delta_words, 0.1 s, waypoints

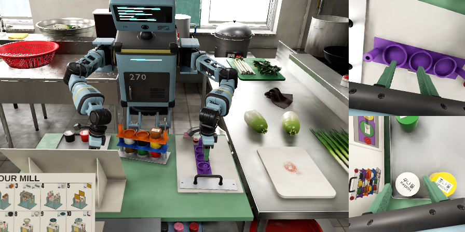R -358 813 1099, -29 95 -7, -25 0 97, 69. L 169 823 1148, 0 100 1, -4 -1 100, 46. Base. Camera 1733, 1 47 88, 100 -3 0

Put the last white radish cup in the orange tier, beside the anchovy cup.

R right 1 down 26 tipaway 0 L ccw 1 B500500500
